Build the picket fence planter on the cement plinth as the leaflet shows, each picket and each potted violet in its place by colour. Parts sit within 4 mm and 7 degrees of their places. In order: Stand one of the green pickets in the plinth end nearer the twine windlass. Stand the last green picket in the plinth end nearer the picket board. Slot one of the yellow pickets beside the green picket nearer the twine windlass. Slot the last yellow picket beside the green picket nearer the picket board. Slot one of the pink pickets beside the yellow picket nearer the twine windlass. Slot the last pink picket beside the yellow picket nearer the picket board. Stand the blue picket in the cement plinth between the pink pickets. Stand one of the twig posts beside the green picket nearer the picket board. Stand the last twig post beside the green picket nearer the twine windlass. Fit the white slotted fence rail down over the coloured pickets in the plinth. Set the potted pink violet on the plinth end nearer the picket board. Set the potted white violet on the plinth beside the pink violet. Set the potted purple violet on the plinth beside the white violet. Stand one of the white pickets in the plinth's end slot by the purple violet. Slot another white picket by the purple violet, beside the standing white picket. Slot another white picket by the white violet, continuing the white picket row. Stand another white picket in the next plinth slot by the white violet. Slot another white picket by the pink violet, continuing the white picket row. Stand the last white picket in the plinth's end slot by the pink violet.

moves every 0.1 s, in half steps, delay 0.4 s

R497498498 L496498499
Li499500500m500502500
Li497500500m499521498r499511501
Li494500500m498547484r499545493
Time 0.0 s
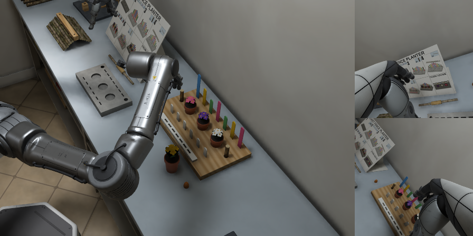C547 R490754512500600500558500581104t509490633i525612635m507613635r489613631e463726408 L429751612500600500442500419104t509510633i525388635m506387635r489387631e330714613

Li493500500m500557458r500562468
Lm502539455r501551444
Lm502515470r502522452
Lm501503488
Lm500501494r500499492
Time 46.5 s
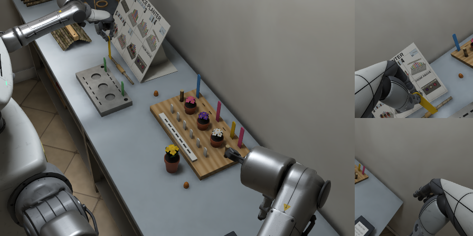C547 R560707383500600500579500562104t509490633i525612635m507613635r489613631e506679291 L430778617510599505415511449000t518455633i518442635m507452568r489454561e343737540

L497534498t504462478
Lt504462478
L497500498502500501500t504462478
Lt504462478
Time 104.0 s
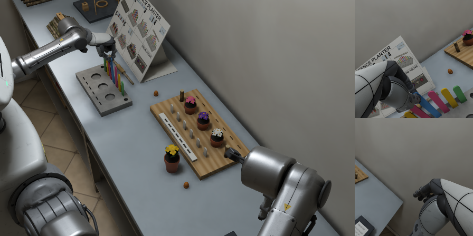C547 R560707383499600500579500562104t509490633i525612635m507613635r489613631e506679291 L433795605514599508417516447000t518454633i518442635m507452568r489453560e343758527

L503506502t504462478
L502502501499500502500t504462478
Lt504462478
Lt504462478
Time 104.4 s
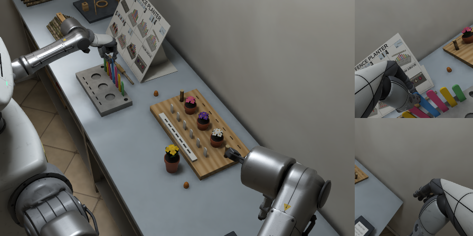C547 R560707383500600500579500562104t509490633i525612635m507613635r489613631e506679291 L434797606511599506416512447000t518454633i518442635m507452568r489453560e346758528

Lt504462478
Lt502472486i506531483
L498500499t500491497i501510496
Lt500500499i500499500
Lt500500499
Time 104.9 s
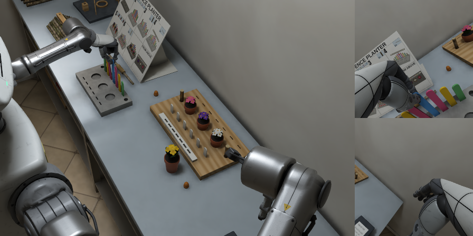C547 R560707383500600500579500562104t509490633i525612635m507613635r489613631e506679291 L434798606509599505416511447000t518454633i518442635m507452568r489453560e347758529

Li500499500
L498500499t500501500
L498496499t500502500i500498499
L498482499t498509500i499493499m500500502r500502504
L498466499t498510501i499491500m500500505r500501505
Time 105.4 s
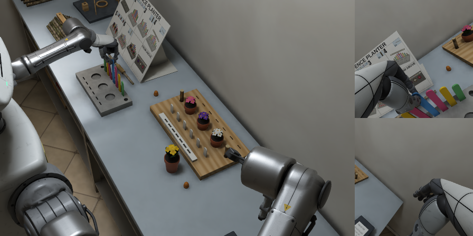C547 R560707383500600500579500562104t509490633i525612635m507613635r489613631e506679291 L434798606509599505416511447000t517456633i518439636m507452568r489453560e347758528

L498458499i499494501m500501504r500501506
L498456499i499499501m500501507r500501506
L497458500t500501500m500500504r500501505
L498464499i500501500m499499504r500501504
L498478499m499500502r500501502
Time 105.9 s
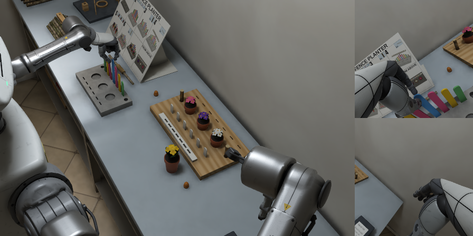C547 R560707383500600500579500562104t509490633i525612635m507613635r489613631e506679291 L434795606509599505416511447006t516464634i517433635m507452571r489455564e347757529

Lm500500502
Lm500500502
L498498499m500500502
Li500499500
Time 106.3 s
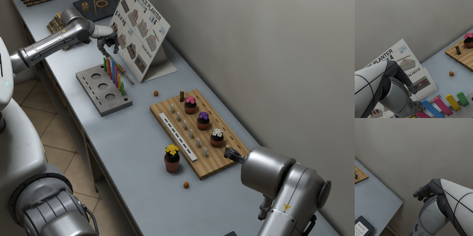C547 R560707383500600500579500562104t509490633i525612635m507613635r489613631e506679291 L434786606510599505416511447009t516467634i516432636m507452577r489456570e346753531

Lt499505501i500492501m500500506
Lt497519503i499478503m499494527
Lt495533501i505466501m498468547
Lt495535497i508471498m499445544
Li507480496m501450523
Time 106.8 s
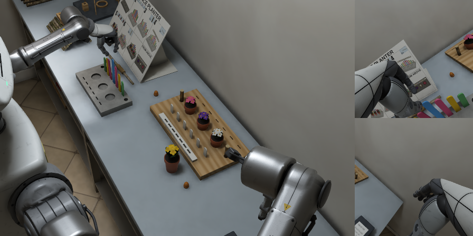C547 R560707383500600500579500562104t509490633i525612635m507613635r489613631e506679291 L434785606509599505416511447010t516467634i517431636m507453580r489456571e346753531

Li504490498m502467506
Lt499504499i502493498m501485501
hold
Lm500498500
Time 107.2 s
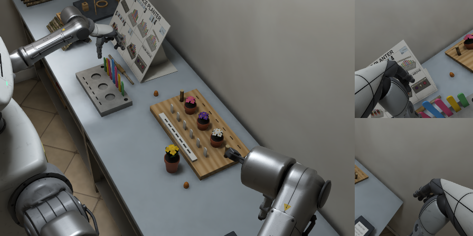C547 R560707383500600500579500562104t509490633i525612635m507613635r489613631e506679291 L434785606509599505416511447084t510503635i523396637m505410633r489456571e346753531

L502496497t501494501i500503501m500502500
L516488492t501491501i500507501m500506500
L539480484t502489501i500510501m500509500
L568484473500500503500t502490500i500510499m500510499
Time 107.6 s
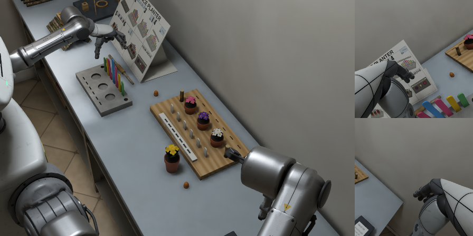C547 R560707383500600500579500562104t509490633i525612635m507613635r489613631e506679291 L434785606509599505416511447104t509510633i525387635m506388636r489456571e346753531

L589494464499502504500t502490500i500509499m500510500
L602498461499502504500t502490500i500509500m500510500
L604498461502502504500t502490500i500509500m500510500
L604498461502502504500t502489500i500510500m500511500
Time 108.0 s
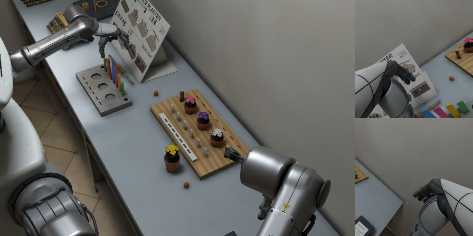C547 R560707383500600500579500562104t509490633i525612635m507613635r489613631e506679291 L440783604509599505416511447087t510499634i525397636m506396635r489456571e348753532

L603498459501502506500t502490500i500510500m500511500
L603496459501502506500t501491500i500511500m500511500
L603498459502500504500t501492500i500511500m500510500
L603502462502500504500t500496499i500503499m500503499
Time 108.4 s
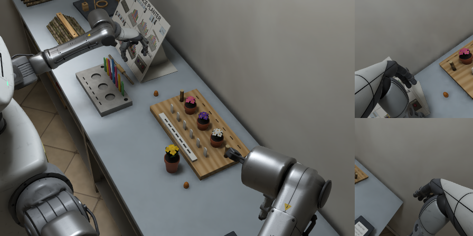C547 R560707383500600500579500562104t509490633i525612635m507613635r489613631e506679291 L463783596506600505415507448061t513486634i525410635m506409635r489456571e364755534

L600510463501502506500t501481495i499509498m500509497r500500498
L592530464t500501500i500502500m500502500r500500501
L581552468500502503500t499500501r500500501
L558574476t500487497i500507499m500507499r500500498
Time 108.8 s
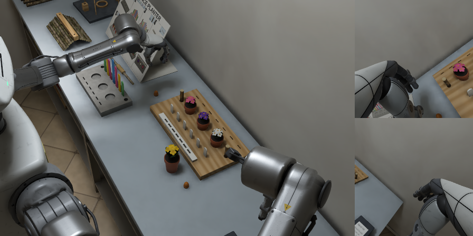C547 R560707383500600500579500562104t509490633i525612635m507613635r489613631e506680291 L485783588501600505414504448036t514475634i525423635m506423635r489456571e384755533

L534582485503500502500t499503501i501499501m500499501r499500500
L513572492i501497501r500500501
L502550497
L496526499
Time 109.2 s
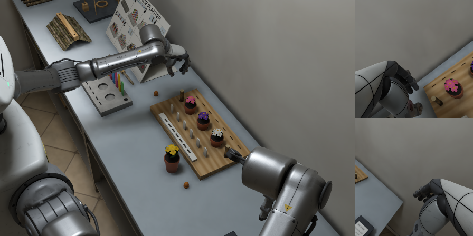C547 R560707383500600500579500562104t509490633i525612635m507613635r489613631e506680291 L505791580497600505414500450028t515470633i525426635m506426635r489457571e404753529

hold
hold
hold
L496500502
